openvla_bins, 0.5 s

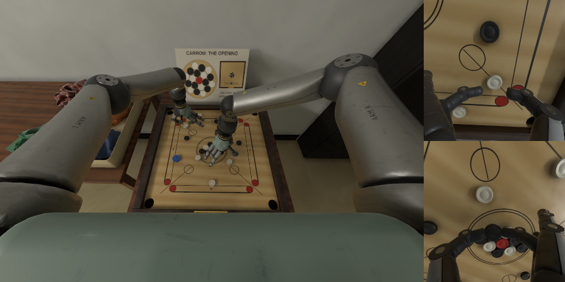R 46 61 728, -6 57 82, -79 47 -38, 24, tips 0 -24 129, 23 82 144, 0 18 130, -23 79 144. L -158 -103 841, 0 53 85, -100 -1 0, 37, tips 0 28 129, 23 -102 129, 0 -26 131, -23 -103 129. Base. Head 0 57. Camera 678, 0 -54 -84

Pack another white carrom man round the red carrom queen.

125 137 127 127 124 122 18 128 128 128 128 126 128 128 128 128 128 127 128 128 128 128 128 128 128 74 128 128 128 128 128 128 128 128 128 128 128 128 128 128 128 128 128
